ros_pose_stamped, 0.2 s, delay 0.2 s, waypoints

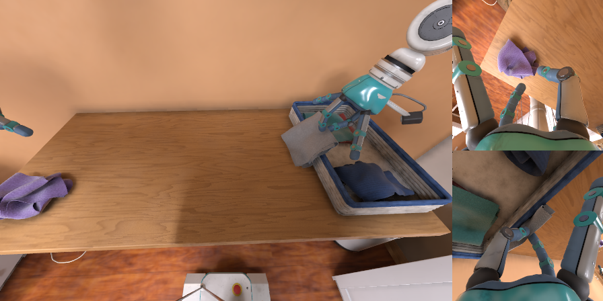R 459 -247 97, 0 37 -93, -3 93 37, 1, tips 0 -4 122, 98 0 106, 0 10 123, -98 0 106. L 367 434 160, 0 0 -100, 100 -8 0, 30, tips 0 30 123, 98 0 107, 0 -14 123, -99 0 106. Base. Head 0 48. Camera 155 0 354, 67 0 -74, 0 -100 0
right_pose: {position: {x: 0.4594, y: -0.2468, z: 0.0967}, orientation: {x: -0.015, y: 0.982, z: 0.190, w: 0.004}}
right_gripper: {position: 0.0008}
right_thumb: {thumb_x: 0.0000, thumb_y: -0.0045, thumb_z: 0.1216}
right_index: {index_x: 0.0984, index_y: 0.0000, index_z: 0.1065}
right_middle: {middle_x: 0.0000, middle_y: 0.0097, middle_z: 0.1227}
right_ring: {ring_x: -0.0982, ring_y: 0.0000, ring_z: 0.1062}
left_pose: {position: {x: 0.3668, y: 0.4341, z: 0.1596}, orientation: {x: -0.736, y: -0.677, z: 0.001, w: 0.002}}
left_gripper: {position: 0.0299}
left_thumb: {thumb_x: 0.0000, thumb_y: 0.0297, thumb_z: 0.1232}
left_index: {index_x: 0.0983, index_y: 0.0000, index_z: 0.1066}
left_middle: {middle_x: 0.0000, middle_y: -0.0136, middle_z: 0.1233}
left_ring: {ring_x: -0.0989, ring_y: 0.0000, ring_z: 0.1059}
base: {forward: 0.0000, left: 0.0000, turn_left: 0.000}
head: {pan: 0.001, tilt: 0.838}

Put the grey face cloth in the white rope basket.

right_pose: {position: {x: 0.4600, y: -0.2650, z: 0.0877}, orientation: {x: -0.016, y: 0.972, z: 0.233, w: 0.008}}
right_gripper: {position: 0.0000}
right_thumb: {thumb_x: 0.0000, thumb_y: 0.0020, thumb_z: 0.1177}
right_index: {index_x: 0.0990, index_y: 0.0000, index_z: 0.1055}
right_middle: {middle_x: 0.0000, middle_y: -0.0021, middle_z: 0.1164}
right_ring: {ring_x: -0.0983, ring_y: 0.0000, ring_z: 0.1058}
left_pose: {position: {x: 0.3670, y: 0.4334, z: 0.1599}, orientation: {x: -0.737, y: -0.676, z: -0.001, w: 0.001}}
left_gripper: {position: 0.0292}
left_thumb: {thumb_x: 0.0000, thumb_y: 0.0298, thumb_z: 0.1232}
left_index: {index_x: 0.0987, index_y: 0.0000, index_z: 0.1065}
left_middle: {middle_x: 0.0000, middle_y: -0.0138, middle_z: 0.1230}
left_ring: {ring_x: -0.0999, ring_y: 0.0000, ring_z: 0.1047}
base: {forward: 0.0005, left: 0.0000, turn_left: 0.000}
head: {pan: 0.002, tilt: 0.838}
